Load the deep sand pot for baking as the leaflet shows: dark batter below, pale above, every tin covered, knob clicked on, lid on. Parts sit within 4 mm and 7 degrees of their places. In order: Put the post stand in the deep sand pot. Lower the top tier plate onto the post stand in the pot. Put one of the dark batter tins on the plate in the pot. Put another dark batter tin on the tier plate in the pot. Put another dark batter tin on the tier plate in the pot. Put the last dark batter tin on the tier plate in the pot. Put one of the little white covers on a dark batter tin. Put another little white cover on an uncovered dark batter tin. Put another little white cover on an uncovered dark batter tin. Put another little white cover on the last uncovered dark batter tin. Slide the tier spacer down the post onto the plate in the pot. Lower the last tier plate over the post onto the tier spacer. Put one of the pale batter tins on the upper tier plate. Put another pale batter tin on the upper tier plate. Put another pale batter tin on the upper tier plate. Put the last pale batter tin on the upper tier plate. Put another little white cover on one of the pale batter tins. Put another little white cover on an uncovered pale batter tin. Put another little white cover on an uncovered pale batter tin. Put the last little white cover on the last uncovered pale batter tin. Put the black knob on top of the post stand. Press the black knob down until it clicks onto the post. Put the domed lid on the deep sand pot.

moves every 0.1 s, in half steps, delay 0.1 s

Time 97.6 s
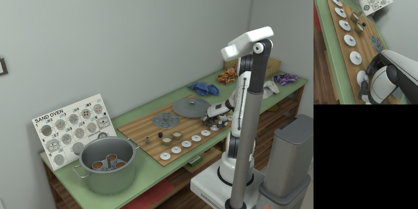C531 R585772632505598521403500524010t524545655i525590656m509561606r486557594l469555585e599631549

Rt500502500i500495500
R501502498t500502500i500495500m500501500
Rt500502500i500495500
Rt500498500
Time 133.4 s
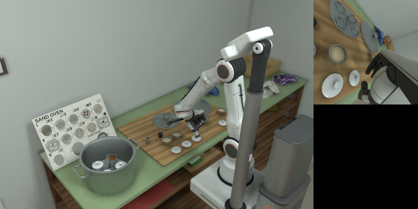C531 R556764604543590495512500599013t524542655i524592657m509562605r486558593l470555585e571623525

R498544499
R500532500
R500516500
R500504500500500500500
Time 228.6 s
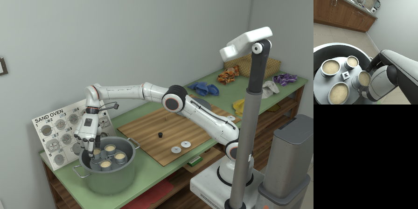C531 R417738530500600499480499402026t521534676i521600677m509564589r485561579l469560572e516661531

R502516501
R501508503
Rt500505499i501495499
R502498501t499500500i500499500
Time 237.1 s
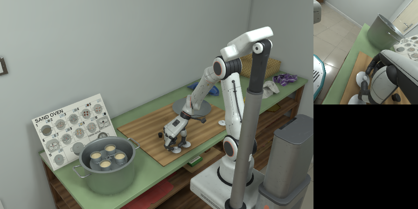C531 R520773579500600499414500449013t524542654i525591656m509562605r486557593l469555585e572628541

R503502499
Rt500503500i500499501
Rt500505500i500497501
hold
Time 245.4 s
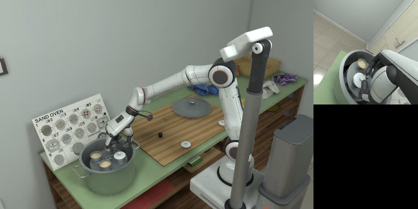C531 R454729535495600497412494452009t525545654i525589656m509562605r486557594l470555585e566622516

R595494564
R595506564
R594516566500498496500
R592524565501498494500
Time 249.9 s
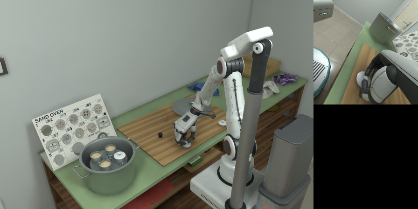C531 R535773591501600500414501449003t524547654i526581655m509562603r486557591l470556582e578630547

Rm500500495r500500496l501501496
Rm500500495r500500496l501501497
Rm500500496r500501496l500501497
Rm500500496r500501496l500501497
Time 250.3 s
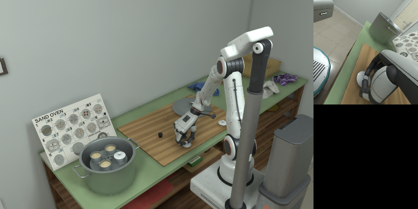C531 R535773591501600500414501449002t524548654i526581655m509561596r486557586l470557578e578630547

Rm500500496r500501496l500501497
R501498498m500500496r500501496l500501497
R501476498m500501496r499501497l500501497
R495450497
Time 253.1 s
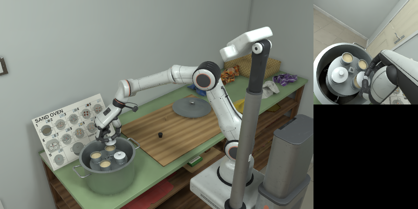C531 R433729544501600501412502452002t524549654i526581656m509564589r486561579l469559572e548631524

hold
R502500501
hold
R502500501499500502500
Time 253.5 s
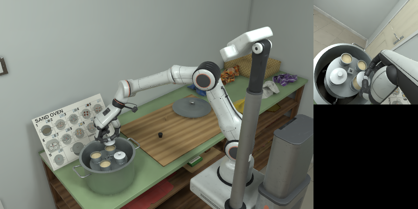C531 R432729544500600500412501452002t524549654i526581656m509564589r486561579l469559572e548630524

R504510502t502505498
R504532505499500502500
R503542504496500503500
R504534502
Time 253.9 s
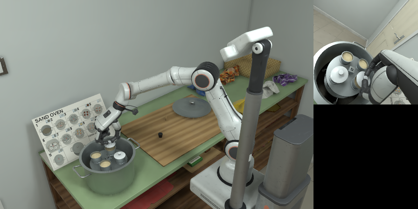C531 R432736545499600499412499453002t525549654i526581656m509564589r486561579l469559572e547632526

R502522501
R503512499
R502504501t500502499i500498499
Rt500500501i500499500
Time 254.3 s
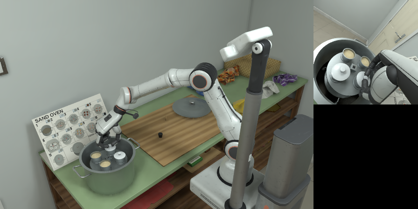C531 R432739545499600499412498452003t525548654i526581656m509564589r486561579l469559572e546632526

Rt500499500i500501500
Rt500498500i500502500
Rt500498499i500503499
Rt500497500i499503500
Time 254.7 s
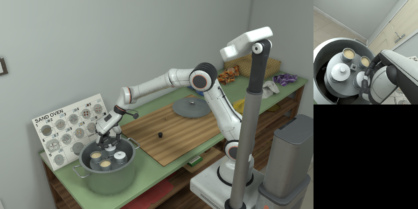C531 R432739545499600499412498453006t525546655i526583656m509564589r486561579l469559572e546632526

Ri499503500
Rt500499500i499503500m500499505r500498503l501498503
hold
Rt500501500l500499502
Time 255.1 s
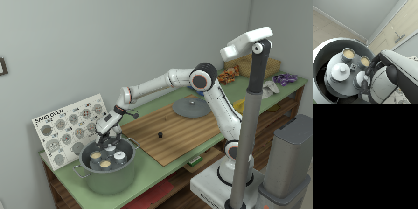C531 R432739545499600499412498453009t524544655i525587656m509563593r486559582l469557575e546632526

Rm500499505r500498503l500499504
Rm500499507r500497505l501499505
Ri500501501m499499508r500499508l501499504
Rm500499505l501500502
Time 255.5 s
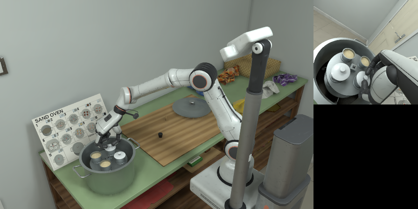C531 R432739545499600499412498453008t524545655i525588656m509561602r486556589l469556580e546632526

Rm500500503r500501505l500500502
Rm500501502l500500502
Rl500500502
R503498499l501500502
hold
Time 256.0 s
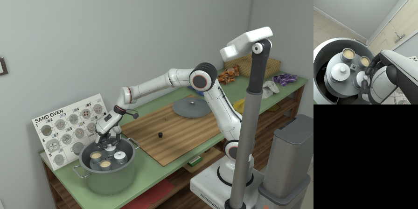C531 R432739545499600499412498453008t524545655i525588657m509562604r486557593l470556583e546632526

hold
R504472500
R513448505i499500500
R544450523l500500501
R577470543501502498500t500497500i500502500m500500501
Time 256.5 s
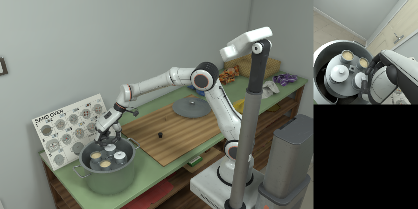C531 R434732546498600499412498453009t524545655i525588657m509562604r486557593l470556583e551630525

R594486557501504498500i500503500r500500501
R598496559501504498500t500497500
R599504557499504497500
R597506556499506497500
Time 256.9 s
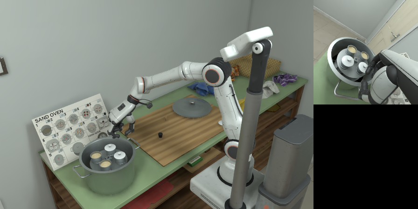C531 R453730558498600500411498455013t524542655i525591657m509562605r486557594l469556584e563625524

R601510558500506496500
R599514557500504496500
R599516557500504496500
R599518557500506496500
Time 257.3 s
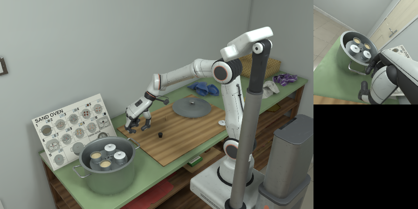C531 R474732570498600499409498459013t524542655i525591657m509562605r486557594l469556584e571623523

R599520557500506496500
R596522558500506496500
R596524558500506496500
R597524556502506496500
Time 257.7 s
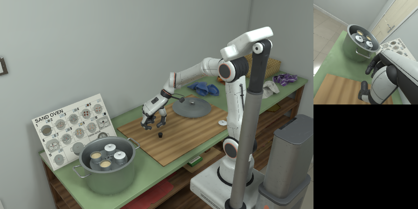C531 R495736582498600499407498463013t524542655i525591657m509562605r486557594l469556584e576622525

R595524555501506498500
R595524555500506496500
R595524555500506496500
R596524558500506496500
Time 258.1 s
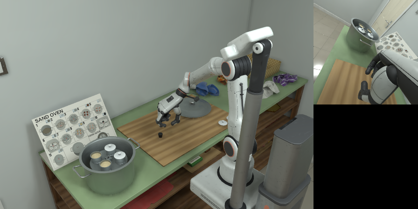C531 R515741594498600500405498468013t524542655i525591657m509562605r486557594l469556584e579623529

R594522557500506496500
R594524557502506496500
R597524556502508496500
R594522554499506497500
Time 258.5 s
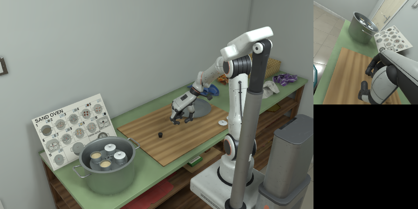C531 R535746606499600500404499472013t524542655i525591657m509562605r486557594l469556584e583625537

R595524555499506497500
R594524557502506496500
R594522557502506496500
R596522558502506496500
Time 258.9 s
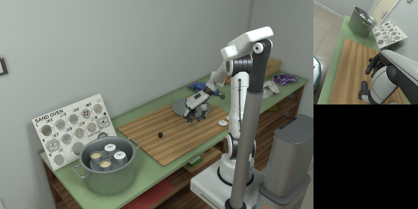C531 R556751618499600500403499477013t524542655i525591657m509562605r486557594l469556584e589629547

R595524555501506498500
R594524554502506496500
R593522556500506496500
R594522557
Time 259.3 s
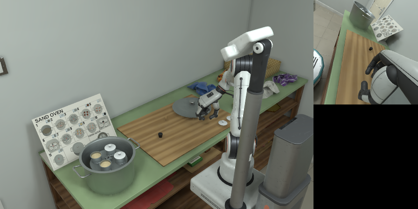C531 R576756631499600500402499481013t524542655i525591657m509562605r486557594l469556584e597636557

R594522554501504498500
R586520550
R571516542502504496500
R550512529
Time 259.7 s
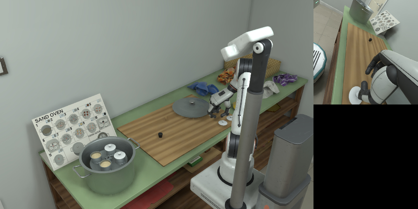C531 R596760642499600500401499484013t524542655i525591657m509562605r486557594l469556584e605645567

R527506514
hold
hold
hold
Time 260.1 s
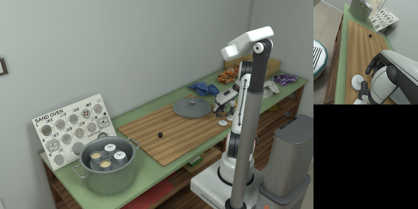C531 R601762645500600500401500485013t524542655i525591657m509562605r486557594l469556584e606647568

hold
hold
R496498498
R495498497
hold
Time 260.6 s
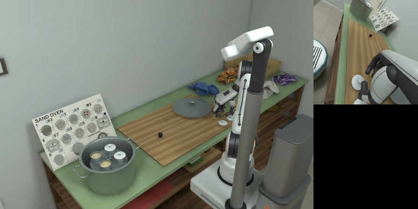C531 R600762645501600500401501485013t524542655i525591657m509562605r486557594l469556584e606647568

R499498497
hold
hold
R503514499500502500500
R505532498499502502500
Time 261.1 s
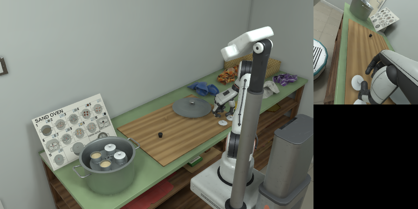C531 R600764645501600500401501486013t524542655i525591657m509562605r486557594l469556584e606647568

R504542497
R503542499502500501500
R501534498
R499520497
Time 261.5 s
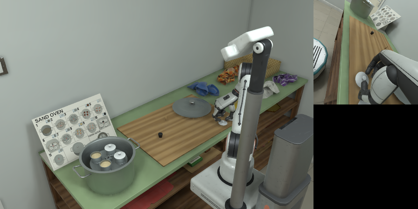C531 R601772645500600500401499486013t524542655i525591657m509562605r486557594l469556584e608652572

R499508497
hold
hold
Rt500505500i500498501
Rt500507500i500496501
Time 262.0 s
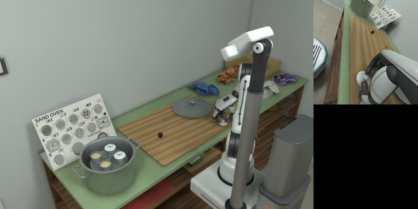C531 R601773645499600500401499486012t524543655i525590656m509562605r486557594l469556584e608652572

hold
Ri500495500
Rt500497500i500495500
hold
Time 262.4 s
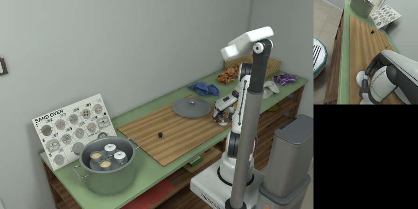C531 R601773645499600500401499486004t524548655i525585656m509562605r486557594l469556584e608652572

Ri500496501
Ri500496501
Rt500501500i500501501
Rt500504499i500500499m500500499r500500499l501500499
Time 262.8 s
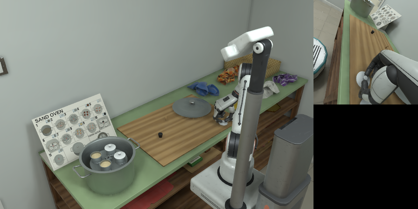C531 R601773645499600500401499486005t524545655i526581656m509562605r486557594l469556584e608652572

Rt500506498i500498499m500499495r500500496l501500496
Rr500500496
Rt501504499m500500495r500500496l501501496
Ri501497499m500500495r500500496l501501496
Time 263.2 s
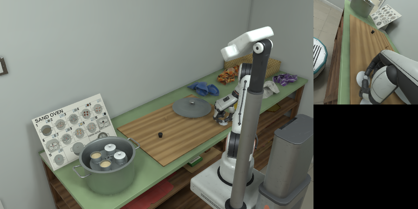C531 R601773645500600500401500486002t524548654i526581655m509561600r486557590l470556580e608652572

Rr500500496
Rt500504499m500500496r500501496l500501497
Rm500500496r500501496l500501497
R499496497
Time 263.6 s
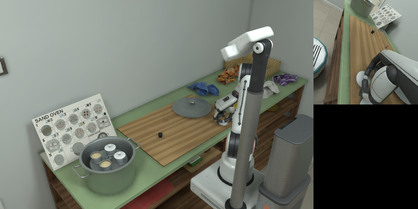C531 R601773645500600500401500486001t524549654i526581655m509561594r486558584l470558576e608652572

R498474495m500501496r499501496l500501497
R493450492
R472432476
R447430458i500496499m500502498r500502499l500501499
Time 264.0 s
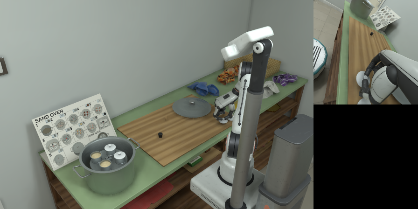C531 R598764643500600501401500486002t524549654i526581655m509562590r486558581l469559573e606646567

R428442444
R418460436
R413472433t501505498r499502499
R414476432
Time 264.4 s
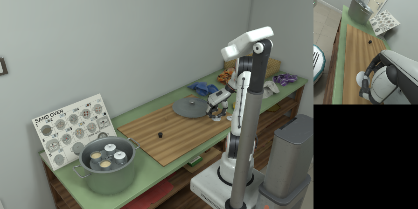C531 R582755631500600501401501486003t524549654i526581656m509564589r486560580l469560572e597634554

R414476432
R414476432
R415476434
R414478432
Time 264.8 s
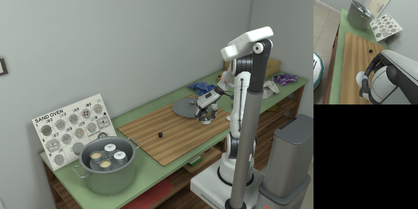C531 R563750616501600501401501486002t524549654i526581656m509564589r485561579l469560572e590626541

R416478433
R415478434
R415476434
R415476434
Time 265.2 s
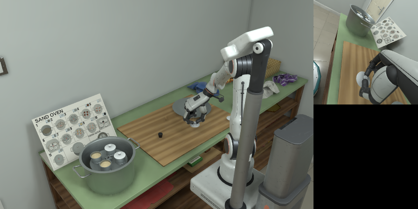C531 R542745600501600500401501486002t524549654i526581656m509564589r485561579l469560572e585622527

R414476432
R415478434
R417478435
R415476434
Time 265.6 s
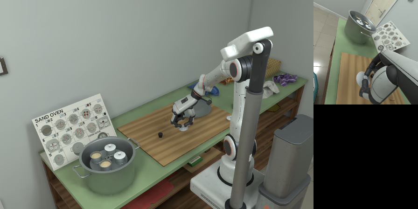C531 R523740586501600500401501486002t524549654i526581656m509564589r485561579l469560572e585620515

R415476434
R417476435
R413476433
R413476433
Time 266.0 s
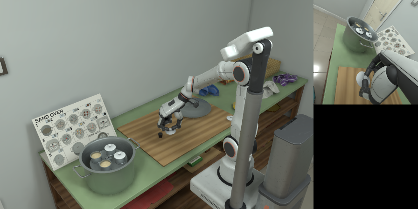C531 R507736574502600500401502486002t524549654i526581656m509564589r485561579l469560572e586619508

R414476436
R416476437
R412478435
R415482434
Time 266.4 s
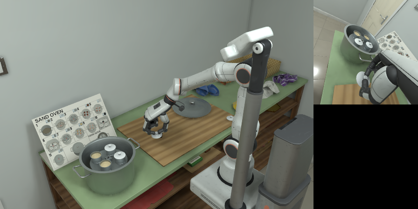C531 R488732560502600500401502486002t524549654i526581656m509564589r485561579l469560572e587619507

R415484434
R411486433
R412488435
R412490435
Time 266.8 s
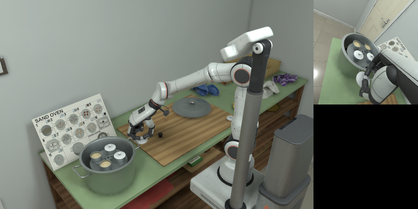C531 R469730545502600500401502486002t524549654i526581656m509564589r485561579l469560572e582620510

R413492433
R413494433t501504499i501495498
R411496433
R410498434
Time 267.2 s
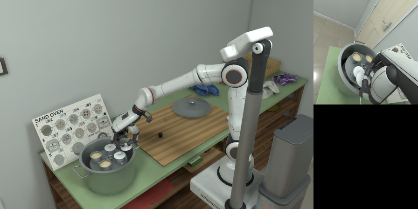C531 R450729531502600500401502486003t524549655i526581656m509564589r485561579l469560572e571621512

R412498435
R419498439
R434498449
R453498464
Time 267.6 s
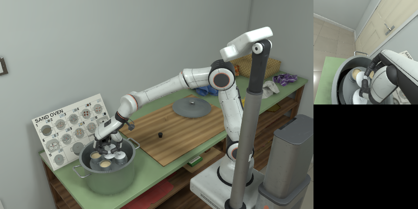C531 R433730518502600500401502486003t524548655i526581656m509564589r485561579l469560572e559624511

R475496482
R492498494
hold
hold
